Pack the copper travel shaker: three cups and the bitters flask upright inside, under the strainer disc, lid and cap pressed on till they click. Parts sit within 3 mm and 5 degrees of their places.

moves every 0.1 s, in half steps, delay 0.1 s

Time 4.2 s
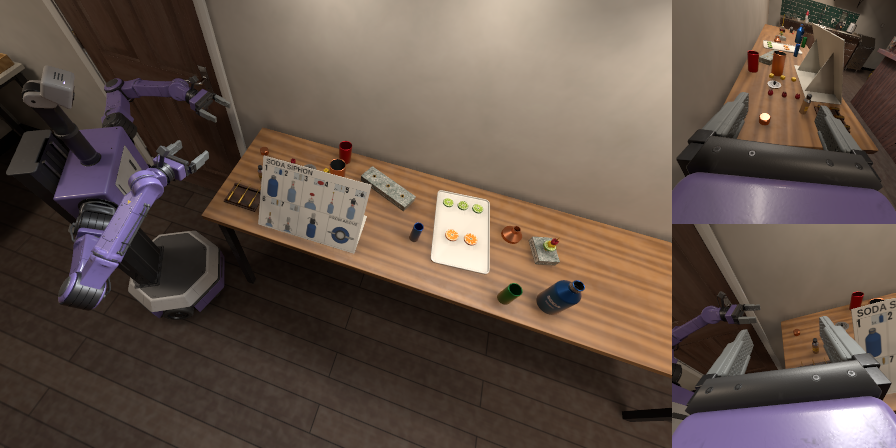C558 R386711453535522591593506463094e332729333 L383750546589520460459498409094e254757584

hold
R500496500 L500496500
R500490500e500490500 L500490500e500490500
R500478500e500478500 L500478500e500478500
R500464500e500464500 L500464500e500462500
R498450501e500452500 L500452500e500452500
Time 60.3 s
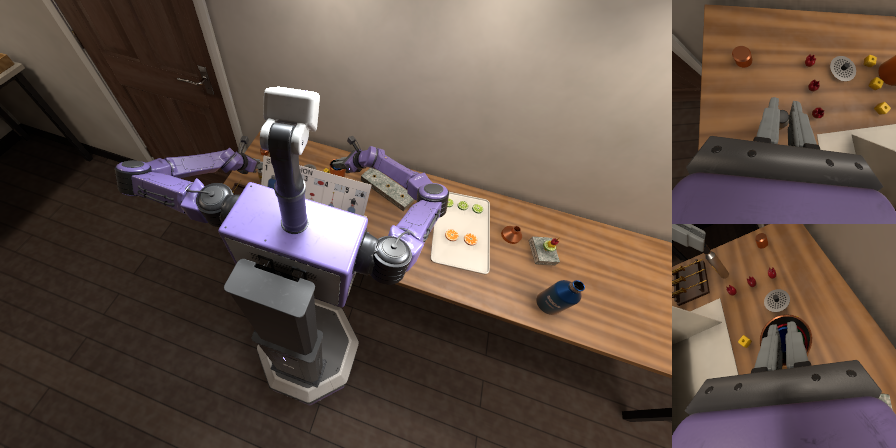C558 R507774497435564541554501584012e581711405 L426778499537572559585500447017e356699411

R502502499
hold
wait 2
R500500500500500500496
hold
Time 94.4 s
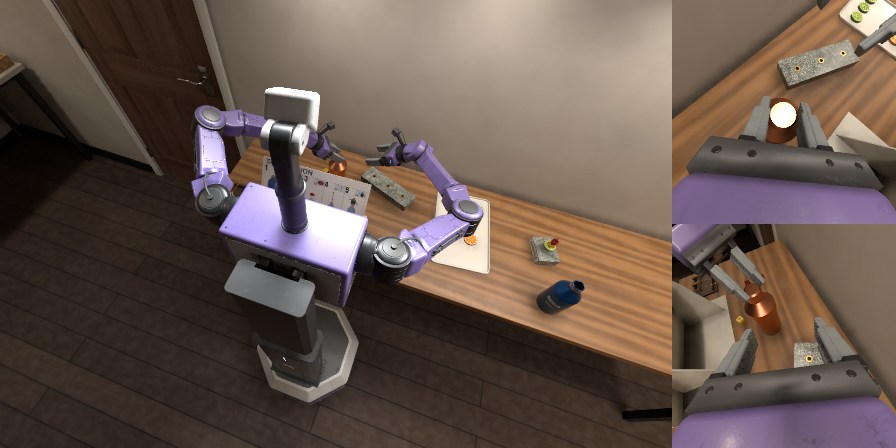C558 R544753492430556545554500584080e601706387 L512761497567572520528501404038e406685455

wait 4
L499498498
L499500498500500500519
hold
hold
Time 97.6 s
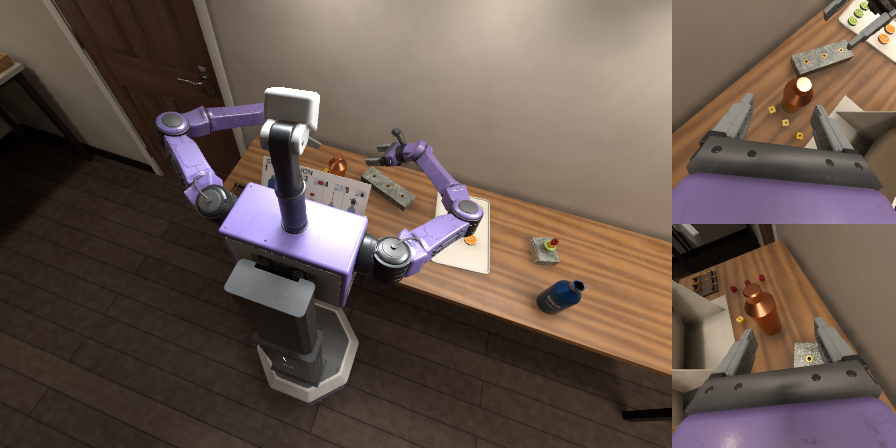C558 R544753492430556545554500584080e600706387 L487741501567572520528501404080e383683443

done
